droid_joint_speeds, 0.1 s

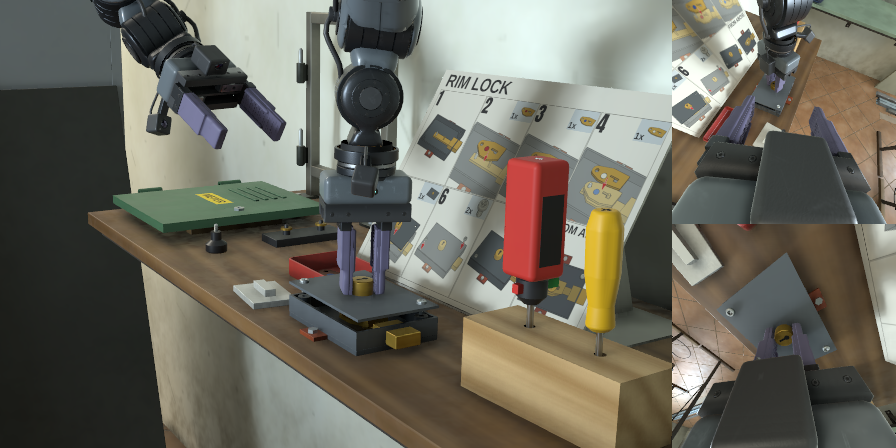R joints 64 -5 -118 53 -54 -6 84, 438 17 55, -1 2 -100, 93 -36 -1, 25. L joints 38 68 -87 107 -10 18 38, 370 176 209, 23 -83 -50, -96 -27 0, 80. Torso joints 710. Base. Camera -102 -873 367, 48 85 -23, 87 -49 1

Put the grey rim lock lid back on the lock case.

[-0.02, 0.00, 0.01, -0.04, 0.01, 0.00, 0.01, 1.00, 0.00, 0.00, 0.00, 0.00, 0.00, 0.00, 0.00, 0.15, 0.000, 0.000, 0.000, 0.00]
